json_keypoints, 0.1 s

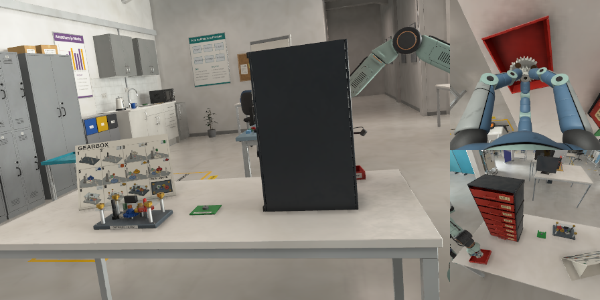R 542 76 79, 0 0 -100, 31 95 0, 13, tips 0 -14 146, 13 8 146, -13 8 147. Base. Camera -105 1802 472, 59 -79 -16, -81 -58 -12
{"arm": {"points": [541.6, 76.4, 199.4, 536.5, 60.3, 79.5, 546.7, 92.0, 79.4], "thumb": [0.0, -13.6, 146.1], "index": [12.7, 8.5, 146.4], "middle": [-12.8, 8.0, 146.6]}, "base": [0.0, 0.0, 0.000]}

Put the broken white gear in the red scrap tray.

{"arm": {"points": [540.5, 76.3, 173.4, 537.5, 66.4, 53.4, 543.7, 85.7, 53.4], "thumb": [0.0, -5.6, 142.6], "index": [-2.4, 2.2, 138.3], "middle": [1.3, -1.0, 137.5]}, "base": [-0.1, 0.1, 0.000]}
